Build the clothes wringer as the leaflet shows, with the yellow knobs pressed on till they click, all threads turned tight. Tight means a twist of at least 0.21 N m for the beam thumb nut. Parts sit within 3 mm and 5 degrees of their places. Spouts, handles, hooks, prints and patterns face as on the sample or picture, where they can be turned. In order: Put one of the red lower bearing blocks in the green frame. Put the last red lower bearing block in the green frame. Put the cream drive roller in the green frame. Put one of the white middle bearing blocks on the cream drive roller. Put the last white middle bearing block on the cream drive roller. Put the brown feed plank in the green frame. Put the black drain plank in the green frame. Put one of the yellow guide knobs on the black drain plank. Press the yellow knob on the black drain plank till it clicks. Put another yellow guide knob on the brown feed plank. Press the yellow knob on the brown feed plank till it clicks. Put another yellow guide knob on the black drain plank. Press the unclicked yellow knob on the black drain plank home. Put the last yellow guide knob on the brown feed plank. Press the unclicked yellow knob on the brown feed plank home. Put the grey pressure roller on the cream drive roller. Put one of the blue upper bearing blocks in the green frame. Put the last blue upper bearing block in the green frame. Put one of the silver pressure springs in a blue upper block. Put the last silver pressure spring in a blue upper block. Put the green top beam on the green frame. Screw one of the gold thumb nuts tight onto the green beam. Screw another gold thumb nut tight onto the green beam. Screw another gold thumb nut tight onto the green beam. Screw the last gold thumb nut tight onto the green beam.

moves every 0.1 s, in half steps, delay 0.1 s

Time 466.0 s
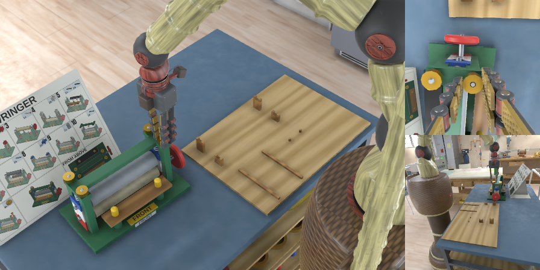C547 R460767506500600500557500418027e525623469

R503496497500620500500
R502496499500618500500
R502496499500618500500
R502496499500620500500
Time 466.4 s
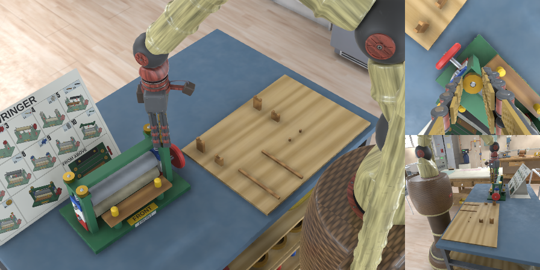C547 R460767506500600500485500401027e525623469

R502496499500620500500
R502496499500620500500
R502496499501620502500
R502496499501620502500
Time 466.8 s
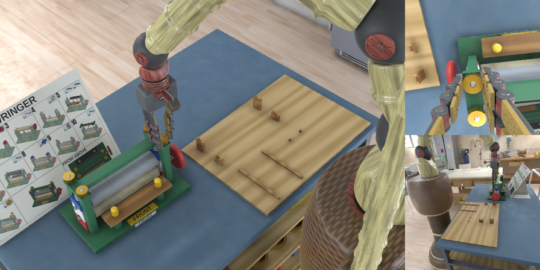C547 R460767506500600500414500449027e525623469

R502496499500620500500
R502496499500620500500
R501496502500620500500
R501496502500618500500
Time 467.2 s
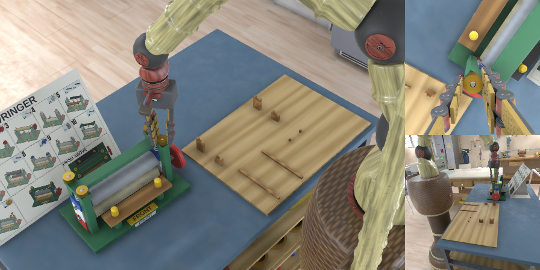C547 R460767506500600500410500544027e525623469

R503496500500618500500
R503496500500620500500
R503498500500620500500
R503498500500620500500
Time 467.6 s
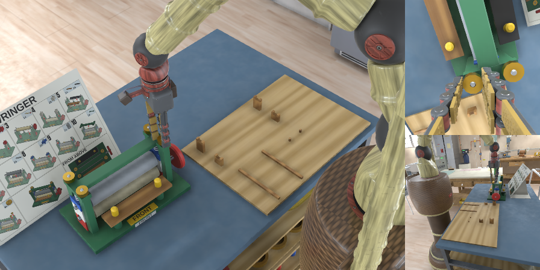C547 R460767506500600500466500594027e525623469

R503498500500612500500
R503496500500572500500
hold
hold
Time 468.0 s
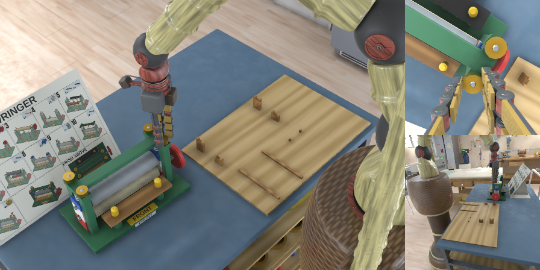C547 R460767506500600500530500596027e525623469

hold
R503496500500498500510
R503496500500496500508
R503496500500488500500
R503496500500474500500
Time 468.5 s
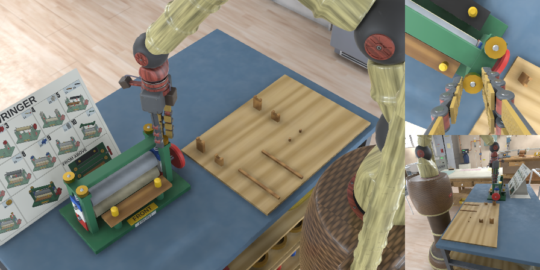C547 R460767506500600500528500596027e525623469

R503498500500438500500
R503498500500402500500
R503498500500384500500
R503498500500380500500
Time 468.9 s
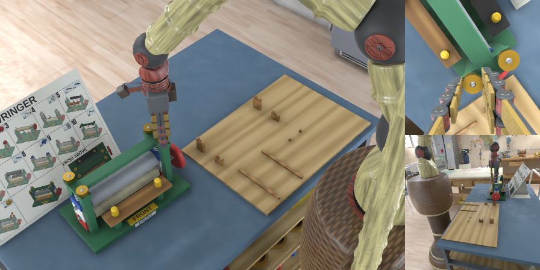C547 R460767506500600500475500597028e524623469

R503498500500380500500
R504496499500380500500
R504496499500380500500
R504496499500382500500
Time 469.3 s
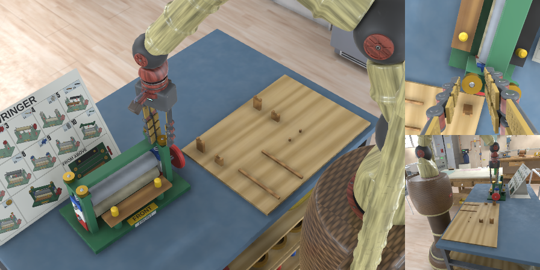C547 R460767506500600500409500542035e524623469

R504496499500382500500
R503496500498380501500
R503496500498380501500
R503496500500380500500
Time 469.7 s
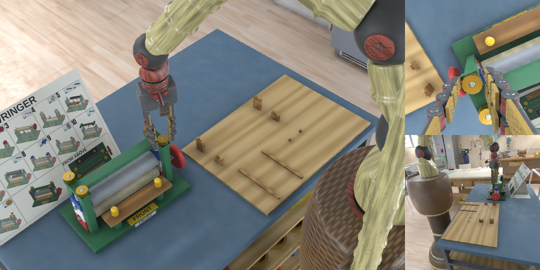C547 R460767506500600500415500448035e525623469

R503496500500380500500
R503496500500380500500
R503496500500382500500
R503496500500382500500
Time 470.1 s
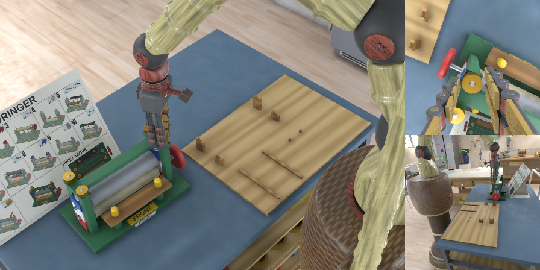C547 R460767506500600500475500403035e524623469

R503496500500380500500
R504498499500380500500
R504498499500380500500
R503496500500380500500
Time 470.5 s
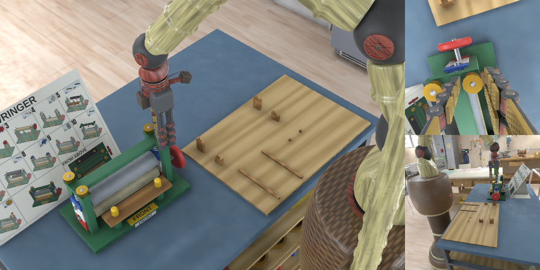C547 R460767506500600500559500419035e524623469

R503496500500382500500
R503496500498382501500
R504496499498380501500
R503496500500380500500
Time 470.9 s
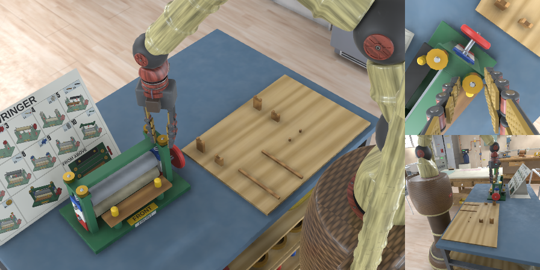C547 R460767506500600500600500505035e524623469

R503496500500380500500
R502496499500388500500
R503496500500430500500
R504496499500474500500
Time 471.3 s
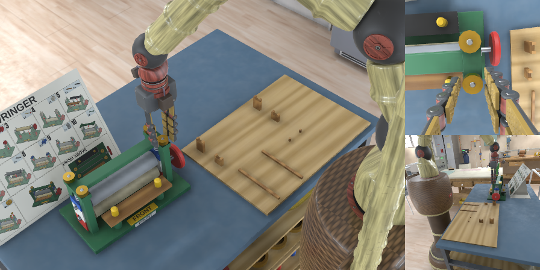C547 R460767506500600500573500569035e524623469

hold
hold
R503496500498502501483
R503496500498504501500
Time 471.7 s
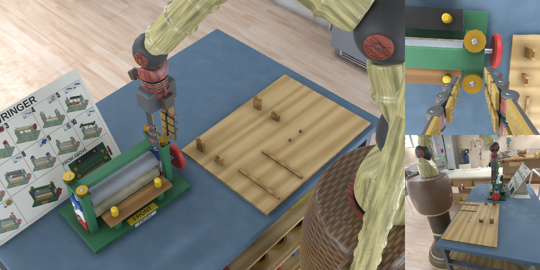C547 R460767506500600500569500572035e524623469

R503498500501512502500
R503498500501526502500
R503496497500562500500
R503496500500598500500
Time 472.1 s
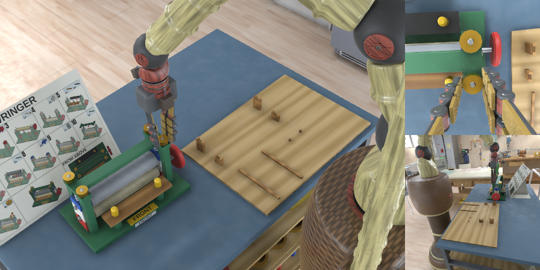C547 R460767506500600500579500561028e524623469

R503496500500616500500
R503496500500620500500
R503496500500620500500
R503496500500620500500
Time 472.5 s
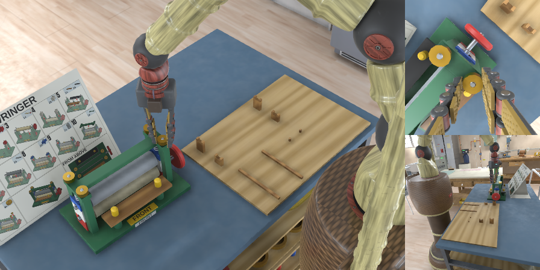C547 R460767506500600500598500481027e524623469

R504496499500620500500
R504496499500620500500
R504496499500620500500
R504496499500620500500
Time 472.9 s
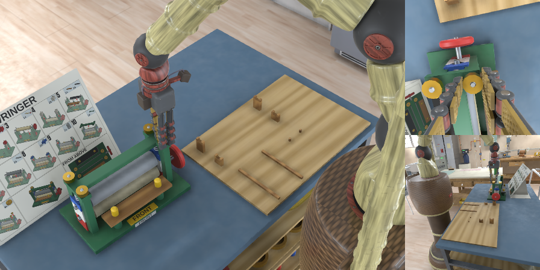C547 R460767506500600500548500412027e524623469

R504496499500620500500
R503496497500620500500
R503496497500620500500
R502496499500618500500
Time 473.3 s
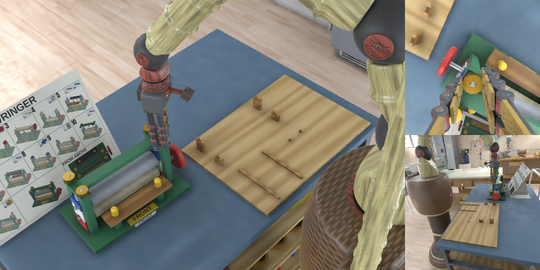C547 R460767506500600500463500407027e524623469

R502496499500618500500
R502496499500620500500
R502496499500620500500
R502496499500620500500
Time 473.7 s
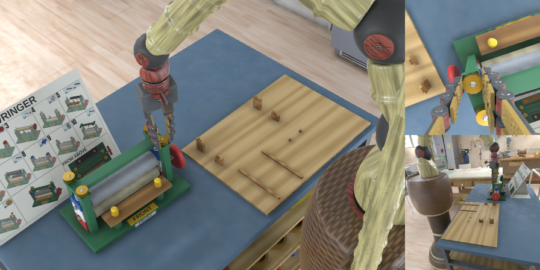C547 R460767506500600500405500469027e524623469

R502496499500620500500
R502496499500620500500
R502496499500620500500
R502496499500620500500
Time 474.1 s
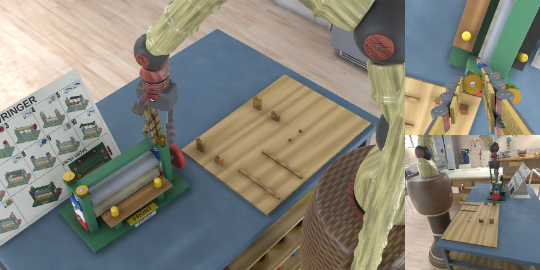C547 R460768506500600500416500554027e524623469

R502496499500618500500
R503496500500618500500
R503496500500620500500
R503496500500612500500
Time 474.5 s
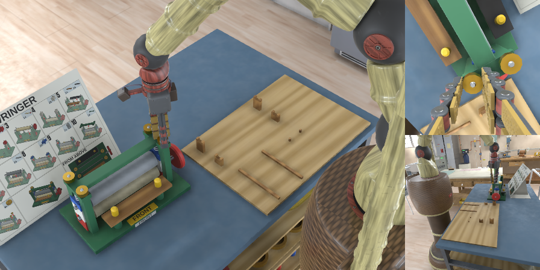C547 R460768506500600500488500599027e524623469

R503496500500572500500
hold
R503496500500504500500
hold
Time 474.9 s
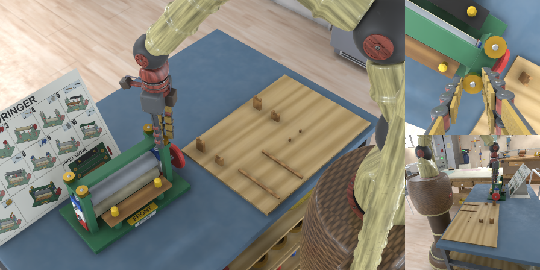C547 R460768506500600500530500595027e524623469

R503496500500500500510
R503496500500498500508
R503496500500496500500
R503496500500488500500
R503496500500474500500
R503494500500440500500
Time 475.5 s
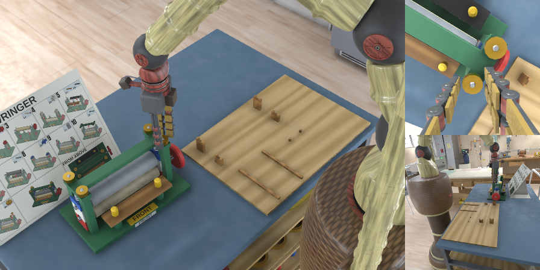C547 R460768506500600500526500597038e524623469

R504494499500404500500
R504496499500386500500
R504496499500384500500
R503496500500384500500
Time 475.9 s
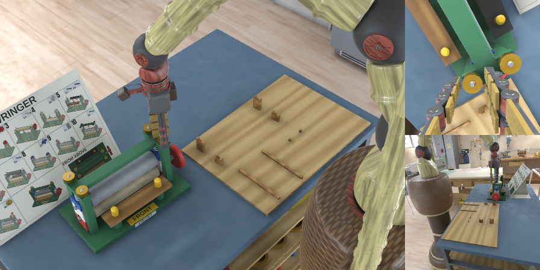C547 R460767506500600500466500594035e524623469

R503496500500384500500
R503498500500384500500
R503498500499384498500
R504496499499382498500
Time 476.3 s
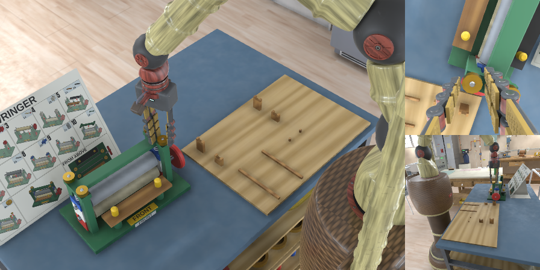C547 R460767506500600501403500526035e524623469

R503496500498382501500
R503496500498384501500
R504496499500384500500
R503496500500384500500
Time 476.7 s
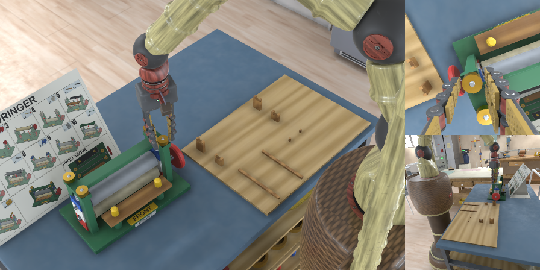C547 R460767506500600500412500453035e524623469

R503496500500384500500
R503496500500384500500
R504498499500384500500
R504498499500382500500
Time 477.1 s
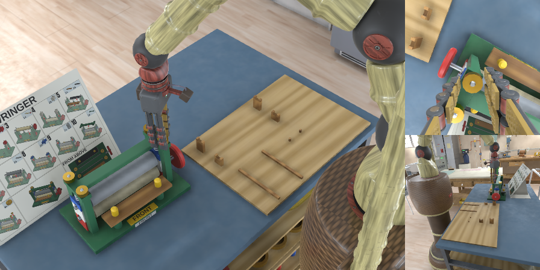C547 R460767506500600500489500401035e524623469

R503496500500382500500
R502496499500384500500
R502496499500392500500
R504496499500432500500
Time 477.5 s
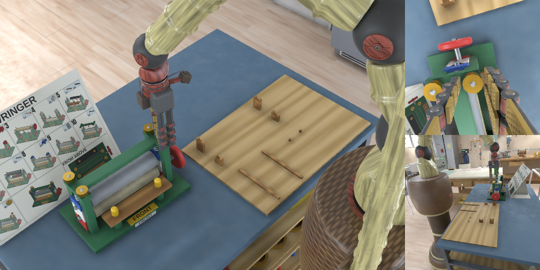C547 R460767506500600500560500420035e524623469

R503496500500474500500
hold
hold
R504496499500502500483
